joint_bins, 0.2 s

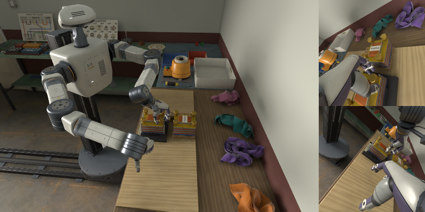R joints 92 34 -94 39 129 -101 -106, 628 -298 143, 0 1 -100, -41 91 0, 96, tips 15 -10 123, 24 103 125, 6 105 125, -10 40 66, -21 39 60. L joints 93 -6 -94 67 67 -112 132, 583 -44 133, 1 -1 -100, -44 -90 0, 34, tips 15 -22 124, 24 -71 125, 6 -71 125, -10 -41 65, -21 -39 59. Torso joints 611. Base. Camera 963 -698 807, -41 68 -61, 86 50 -2

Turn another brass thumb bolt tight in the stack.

128 128 128 129 128 129 128 255 128 128 128 128 128 128 128 128 128 128 128 128 128 128 128 131 118 121 105 147 123 149 68 128 126 128 128 130 128 128 130 128 128 128 128 128 128 128 129 128 128 128
